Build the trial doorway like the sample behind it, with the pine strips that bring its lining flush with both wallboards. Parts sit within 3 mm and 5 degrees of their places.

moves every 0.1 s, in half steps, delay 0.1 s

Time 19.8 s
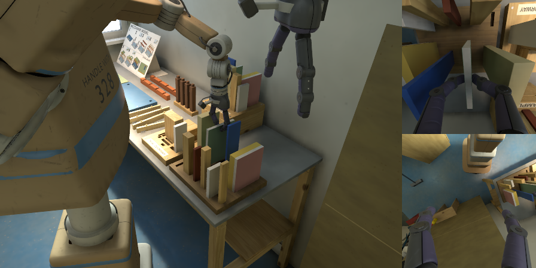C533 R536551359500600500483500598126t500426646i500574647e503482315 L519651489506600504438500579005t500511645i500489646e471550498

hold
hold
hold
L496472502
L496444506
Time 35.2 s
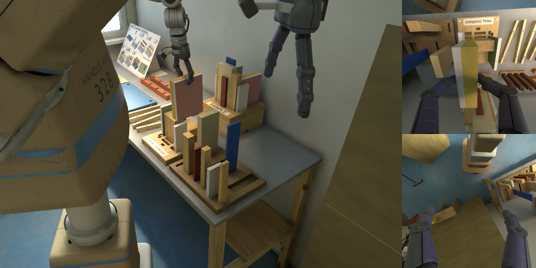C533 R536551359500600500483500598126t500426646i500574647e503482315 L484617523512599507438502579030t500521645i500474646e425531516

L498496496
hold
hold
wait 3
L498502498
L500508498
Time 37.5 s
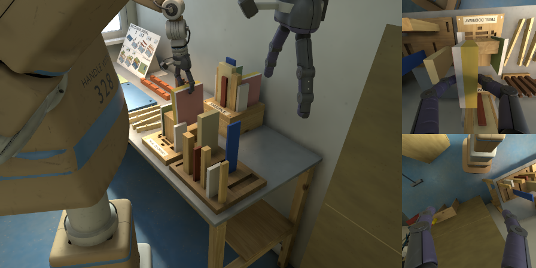C533 R536551359500600500483500598126t500426646i500574647e503482315 L485629522512599507438502579030t500521645i500474646e430532516

L494588498e538534494
L496572498e532534494
L496550498
L496530496
L496516496
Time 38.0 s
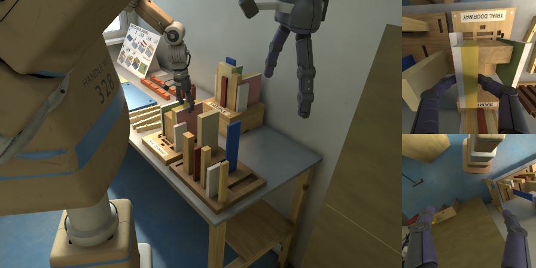C533 R536551359500600500483500598126t500426646i500574647e503482315 L485650522512599507438502579030t500521645i500474646e438540514

L496510496
L492504494
L490500492
L494502494500498500500t500472487i500545476
L502506498498498502500
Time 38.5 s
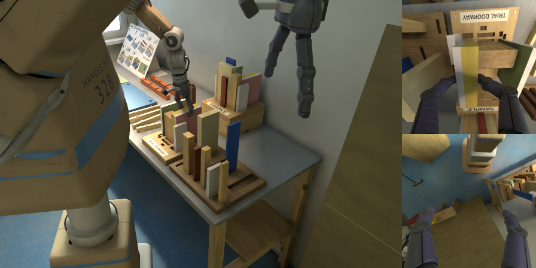C533 R536551359500600500483500598126t500426646i500574647e503482315 L484653522512599507438502579030t500521645i500474646e439542514

L504504500498500504500
hold
L498494498500500500500
hold
L498496498500500500500
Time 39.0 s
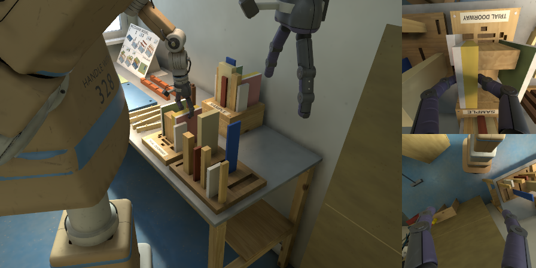C533 R536551359500600500483500598126t500426646i500574647e503482315 L485655522510599506438502578030t500521645i500474646e441543514

L504502502496500506500
L508510506492500510500t500478491i500536484
L508512502t500492498i500513497
L502510498t500501500i500499500
L498504496t500503500i500497500
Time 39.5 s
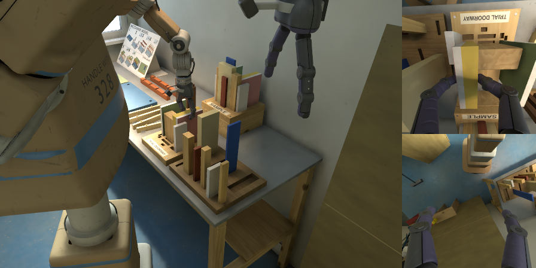C533 R536551359500600500483500598126t500426646i500574647e503482315 L486657523506600502438502578031t500521646i500473646e446545512

L496498498500500500500t500505500i500495500
Lt500511500i500493500
Lt500510500
Lt500506500i500498500
Li500501500
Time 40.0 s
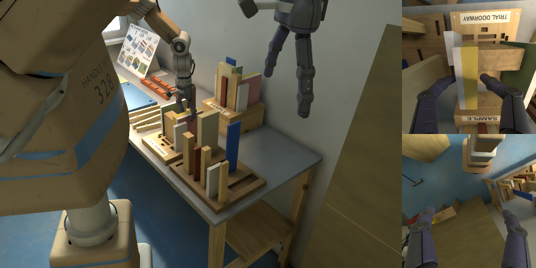C533 R536551359500600500483500598126t500426646i500574647e503482315 L486658523506600502438502578049t500532646i500467647e447545512

L498492496
L498474496
L498456494500504500500
L498448482500522500500
L498450470502542502500t500496500i500504500
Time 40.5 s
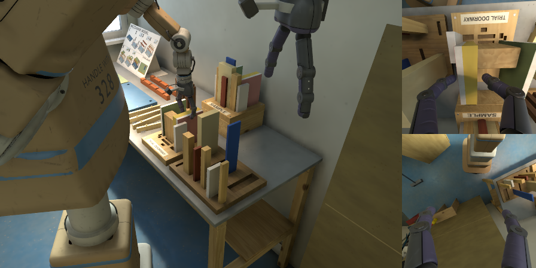C533 R536551359500600500483500598126t500426646i500574647e503482315 L486654522506600502439502579050t500533646i500467647e445543513

L498460456502556504500t500492499i500511498
L500470448500560504500t500496500i500504500
L503478442500560502500t500490498i500515497
L503482438500562502500t500501501i500498501
L503486436502562502500i500497501
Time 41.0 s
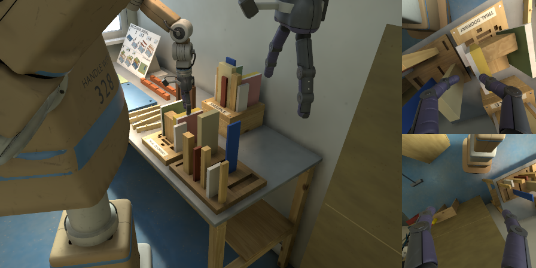C533 R536551359500600500483500598126t500426646i500574647e503482315 L486645512505600501481500598035t500527645i500475646e442538514

L503488432502562504500
L503490430500560504500
L505492430500560502500t500501500
L505494430500562502500
L507494432502562502500
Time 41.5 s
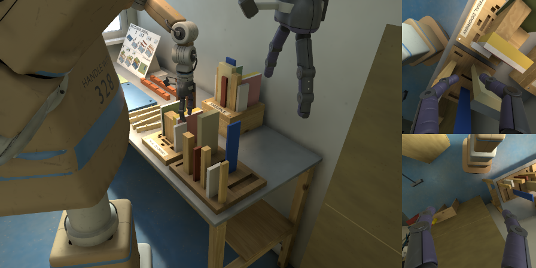C533 R536551359500600500483500598126t500426646i500574647e503482315 L488643495503600500536499593040t500528646i500472647e448538512

L509494430502562502500
L509494430500556502500
L507494438500542502500
L504496450500524502500
L502496470
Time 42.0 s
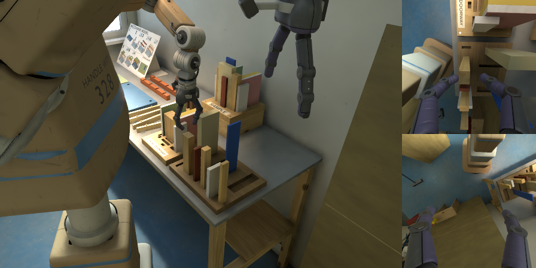C533 R536551359500600500483500598126t500426646i500574647e503482315 L490642478501600500576499565040t500529646i500472647e459539508

hold
hold
hold
hold
hold
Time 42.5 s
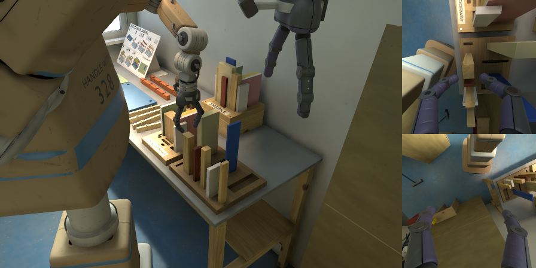C533 R536551360500600500483500598126t500426646i500574647e503482316 L490642475500600500579500562040t500529646i500472647e462539506

L498510498t500498500i500502500
L498524498t500499500i500501500
L498536498t500499500
L496538498t500495500i500505500
L496530498
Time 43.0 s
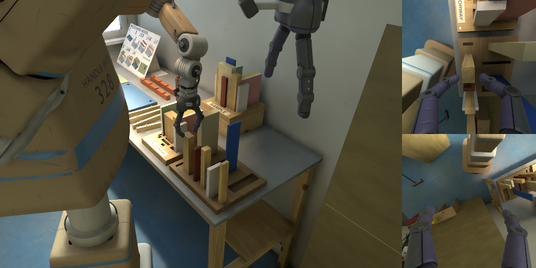C533 R536551359500600500483500598126t500426646i500574647e503482315 L490648475500600500579500562038t500528646i500473647e463542506

L498520498t500495500i500505500
L498508498t500495500i500505500
Lt500495500i500505500
Lt500495500i500505500
Lt500494498i500509497
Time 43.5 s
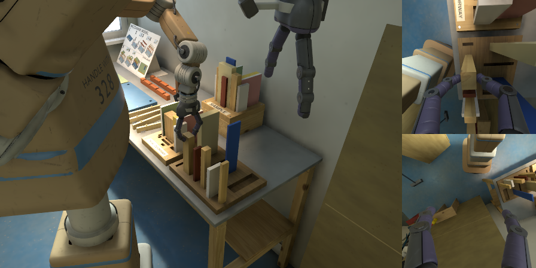C533 R536551359500600500483500598126t500426646i500574647e503482315 L490652475500600500579500562025t500521647i500479647e464545505

Lt500483492i500526488
Lt500473486i500540477
Lt500471484i500542474
L498494496t500471484i500542474e506490498
L498476496t500471485
L500456498
L498452498500498500500
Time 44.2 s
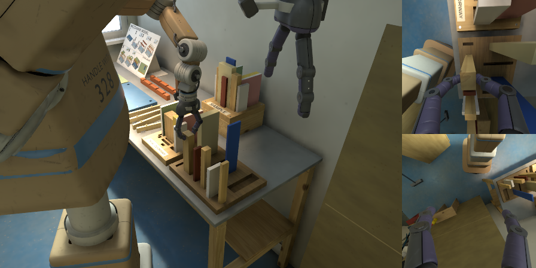C533 R536551359500600500482500598126t500426646i500574647e503482315 L490650475500600500579500562021t500518645i500480646e464543505

L498460498
L498474498
hold
hold
hold
hold
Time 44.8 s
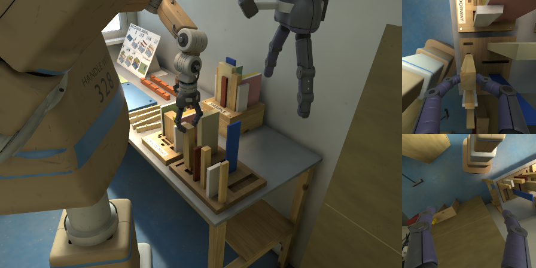C533 R536551359500600500483500598126t500426646i500574647e503482315 L490643475500600500578500562021t500518645i500480646e462539506

hold
hold
L498498498
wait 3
L484490510
L468482526
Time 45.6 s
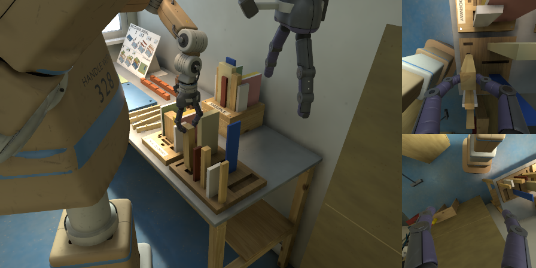C533 R536551359500600500483500598126t500426646i500574647e503482315 L490644475500600500578500562021t500518645i500480646e462539506

L448478548
L431478561498502498500
L421484571
L419488577
L421494579
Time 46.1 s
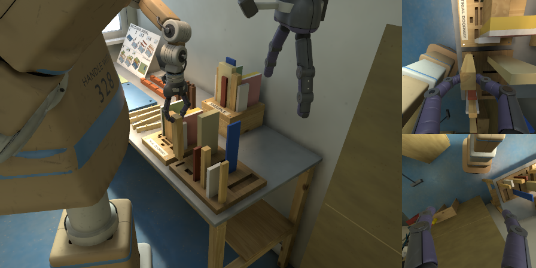C533 R536551360500600500483500598126t500426646i500574647e503482315 L477640488501600499579500562021t500518645i500480646e441536514

L433498575
L453502566500500500500
L475504556
L506510538
L528514524
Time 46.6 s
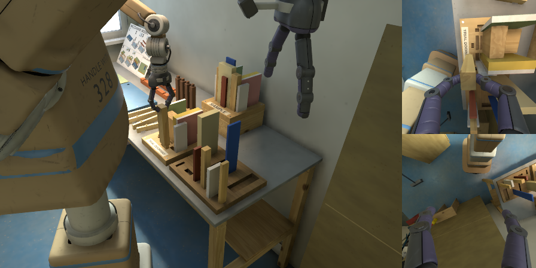C533 R536551359500600500483500598126t500426646i500574647e503482315 L463640507501600498579500562021t500518645i500480646e420536515

L536514514
L530510506
L516504500
hold
hold
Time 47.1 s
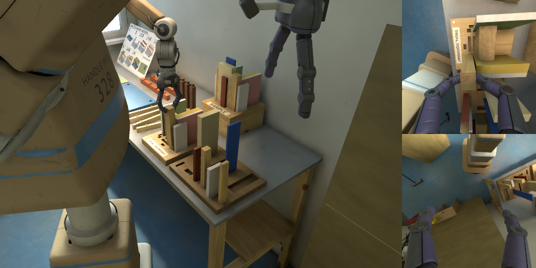C533 R536551359500600500482500598126t500426646i500574647e503482315 L470644511501600498579501562021t500518645i500480646e429537515

hold
hold
hold
hold
L502498496498500498500
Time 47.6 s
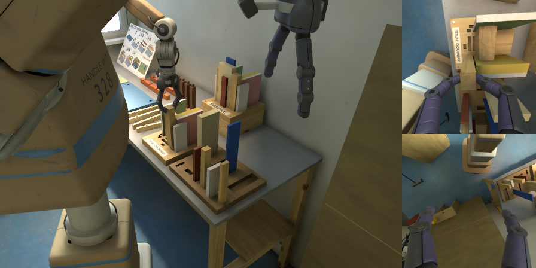C533 R536551359500600500483500598126t500426646i500574647e503482315 L470644511501600498579500562021t500518645i500480646e429537515

L506500494498498496500
L504502496
L500504498
L500508498
L500510496
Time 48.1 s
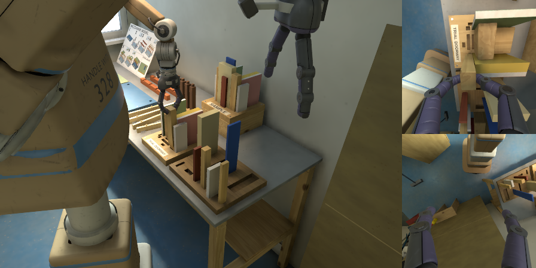C533 R536551359500600500483500598126t500426646i500574647e503482315 L471645511503600497578500562021t500518645i500480646e429537515

L498506496
L496500498502500500500
L496496498
hold
L500496496
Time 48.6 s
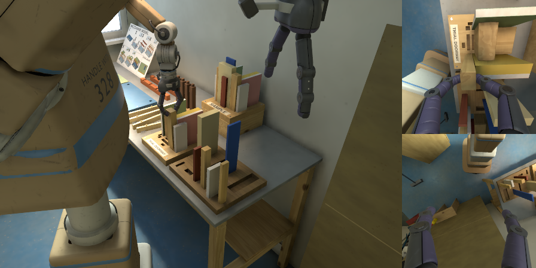C533 R536551359500600500483500598126t500426646i500574647e503482315 L471647511502600498578499562021t500518645i500480646e431538515

L502504496500500502500
L506514496500500504500t500479490i500534482
L504516496502500504500t500492497i500513496
L500512498t500501500i500499500
L498504498500500500500t500503500i500497500
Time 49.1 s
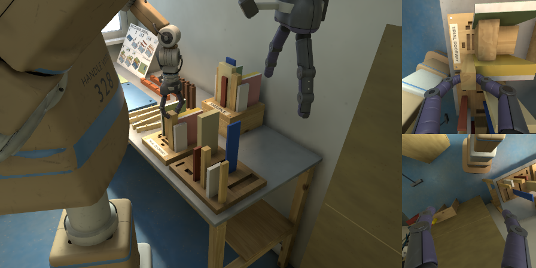C533 R536551359500600500483500598126t500426646i500574647e503482315 L472651511500600499578501562022t500519645i500480646e435539515

Lt500504500i500495500
Lt500508500i500493500
Lt500507500
Li500497500
hold
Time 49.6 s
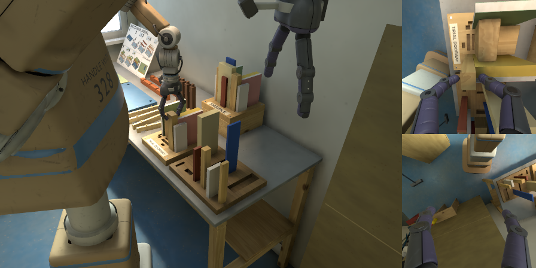C533 R536551359500600500483500598126t500426646i500574647e503482315 L472651511500600498578501562038t500527645i500472647e435539515

L498494496t500507501i500494500
L498476496t500516501i500485500
L500458496
L514450488i500489500
L532450476
